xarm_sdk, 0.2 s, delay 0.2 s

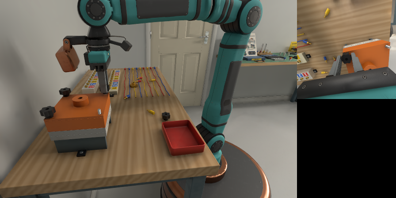R 494 262 146, 0 0 -100, -26 96 0, 30. Camera 273 731 349, 14 -88 -45, -99 -15 -1
arm.set_servo_cartesian([494.0, 262.3, 146.1, 179.8, 0.1, -164.8])
arm.set_gripper_position(231)

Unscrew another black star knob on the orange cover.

arm.set_servo_cartesian([494.4, 262.3, 147.0, 179.7, 0.0, -102.4])
arm.set_gripper_position(0)
